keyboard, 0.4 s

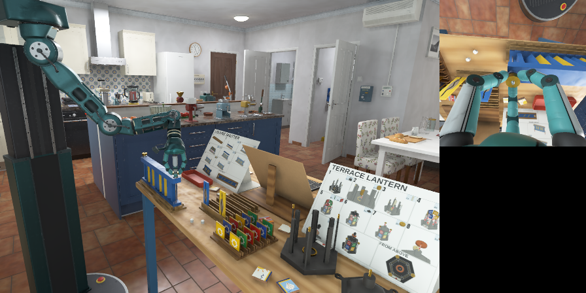R -191 410 1111, 1 100 1, -18 0 98, 20, tips 0 -18 152, 16 9 152, -16 9 152. Base. Camera 589, 0 25 97, 100 -2 0

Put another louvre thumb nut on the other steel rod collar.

> f1 q3 z5 thumb 0 -12 4 index 12 7 5 middle -16 9 7
